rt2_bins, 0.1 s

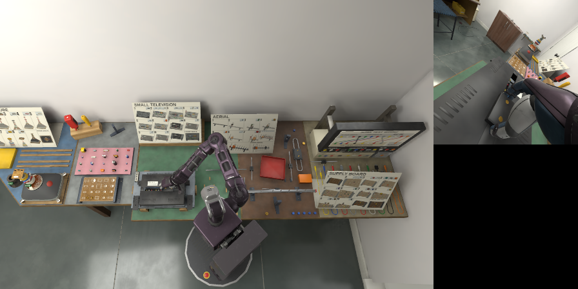R 414 49 903, 0 0 -100, 64 77 0, 54, tips 13 6 105, 20 73 106, 5 73 105, -8 36 47, -18 35 43. Base. Camera -115 156 2472, 32 -29 -90, -65 -76 1

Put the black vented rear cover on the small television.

0 128 128 128 128 128 128 130 128 127 129 128 128 128 128 129 129 128 128 128 128 128 128 128 128 128
